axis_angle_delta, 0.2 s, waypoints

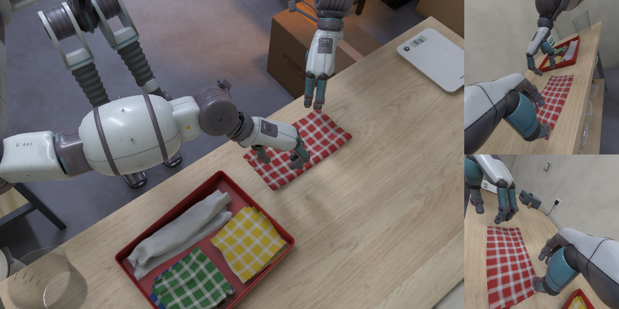R 741 140 938, 12 12 -99, 66 73 16, 44, tips 21 26 153, 30 90 154, 6 90 155. L 636 333 938, 14 -10 -98, -72 67 -17, 44, tips 21 -26 153, 30 -90 154, 6 -90 154. Base. Camera 1067 -233 1790, -41 29 -87, 58 81 0

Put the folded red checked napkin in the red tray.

right position: 1.0 0.5 0.2; rotation: -0.04 0.17 0.98 8.1; gripper: 4.3; thumb: 0.0 0.0 0.0; index: 0.0 0.0 0.0; middle: 0.0 0.0 0.0
left position: 0.4 -0.7 0.2; rotation: 0.13 0.22 -0.97 7.8; gripper: 4.3; thumb: 0.0 0.0 0.0; index: 0.0 0.0 0.0; middle: 0.0 0.0 0.0
base: 0.0 0.0 0.0
